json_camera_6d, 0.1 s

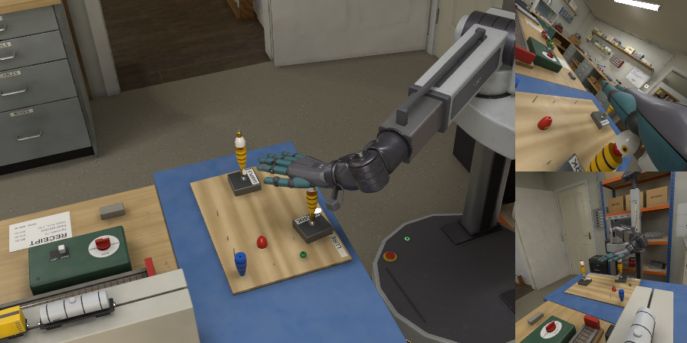R 76 55 1530, -28 57 77, -78 -61 17, 26, tips 56 104 74, 27 140 93, 4 150 97, -17 142 92, -40 121 81. Base. Camera 1126, -7 -77 -63
{"arm": {"position": [0.076, 0.055, 1.530], "rotation": [-0.568, 0.553, -0.609, -0.775, -0.608, 0.170], "gripper": 0.026, "thumb": [0.056, 0.104, 0.074], "index": [0.027, 0.140, 0.093], "middle": [0.004, 0.150, 0.097], "ring": [-0.017, 0.142, 0.092], "little": [-0.040, 0.121, 0.081]}, "base": [0.000, 0.000, 0.000]}

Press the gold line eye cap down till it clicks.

{"arm": {"position": [0.075, 0.046, 1.525], "rotation": [-0.569, 0.545, -0.617, -0.765, -0.626, 0.152], "gripper": 0.026, "thumb": [0.056, 0.104, 0.074], "index": [0.027, 0.140, 0.093], "middle": [0.004, 0.149, 0.097], "ring": [-0.017, 0.142, 0.091], "little": [-0.040, 0.121, 0.081]}, "base": [0.000, 0.000, 0.000]}
